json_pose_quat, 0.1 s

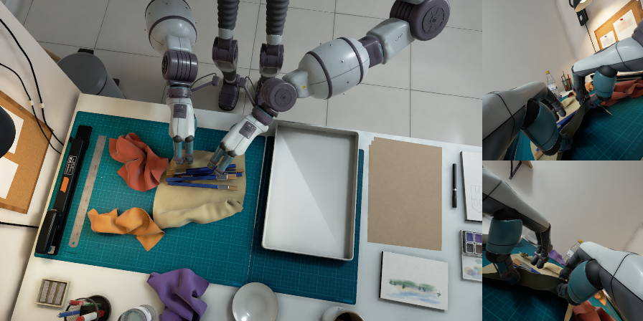R 639 -109 58, 54 5 -84, 83 9 55, 0, tips 21 51 151, 29 67 154, 6 65 153. L 632 -17 47, 37 -40 -84, -83 27 -49, 40, tips 21 -27 153, 30 -88 154, 6 -88 154. Base. Camera 924 78 1038, -29 -3 -96, -14 99 1
{"right": {"position": [0.639, -0.109, 0.058], "rotation": [0.193, 0.640, 0.714, 0.209], "gripper": 0.000, "thumb": [0.021, 0.051, 0.151], "index": [0.029, 0.067, 0.154], "middle": [0.006, 0.065, 0.153]}, "left": {"position": [0.632, -0.017, 0.047], "rotation": [0.042, -0.533, 0.797, -0.282], "gripper": 0.040, "thumb": [0.021, -0.027, 0.153], "index": [0.030, -0.088, 0.154], "middle": [0.006, -0.088, 0.154]}, "base": [0.000, 0.000, 0.000]}

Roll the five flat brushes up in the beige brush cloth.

{"right": {"rotation": [0.194, 0.640, 0.713, 0.209], "thumb": [0.023, 0.059, 0.148], "index": [0.029, 0.059, 0.151], "middle": [0.006, 0.064, 0.152]}, "left": {"position": [0.633, -0.007, 0.050], "rotation": [0.067, -0.558, 0.783, -0.269], "middle": [0.006, -0.088, 0.155]}}
